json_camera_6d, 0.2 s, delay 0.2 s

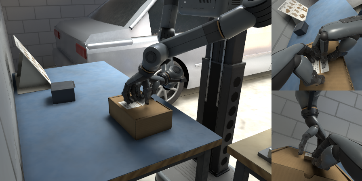R 30 24 1004, -46 83 -33, -69 -56 -46, 1, tips 16 34 124, 24 48 124, 6 55 123, -13 56 122. L 17 39 974, 11 94 32, 80 11 -59, 50, tips 17 -13 123, 26 -78 125, 6 -80 124, -16 -81 121. Base. Camera 1306, -1 -93 -38
{"right": {"position": [0.030, 0.024, 1.004], "rotation": [0.562, -0.013, -0.827, -0.687, -0.565, -0.458], "gripper": 0.001, "thumb": [0.016, 0.034, 0.124], "index": [0.024, 0.048, 0.124], "middle": [0.006, 0.055, 0.123], "ring": [-0.013, 0.056, 0.122]}, "left": {"position": [0.017, 0.039, 0.974], "rotation": [0.592, -0.316, 0.741, 0.799, 0.109, -0.592], "gripper": 0.050, "thumb": [0.017, -0.013, 0.123], "index": [0.026, -0.078, 0.125], "middle": [0.006, -0.080, 0.124], "ring": [-0.016, -0.081, 0.121]}, "base": [0.000, 0.000, 0.000]}

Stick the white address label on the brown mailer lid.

{"right": {"position": [0.030, 0.024, 1.003], "rotation": [0.560, -0.014, -0.828, -0.690, -0.562, -0.457], "gripper": 0.028, "thumb": [0.017, 0.021, 0.123], "index": [0.026, 0.066, 0.124], "middle": [0.006, 0.067, 0.124], "ring": [-0.015, 0.066, 0.121]}, "left": {"position": [0.019, 0.050, 0.976], "rotation": [0.591, -0.320, 0.741, 0.796, 0.083, -0.599], "gripper": 0.059, "thumb": [0.017, -0.014, 0.124], "index": [0.027, -0.090, 0.125], "middle": [0.006, -0.086, 0.126], "ring": [-0.016, -0.081, 0.121]}, "base": [0.000, 0.000, -0.001]}
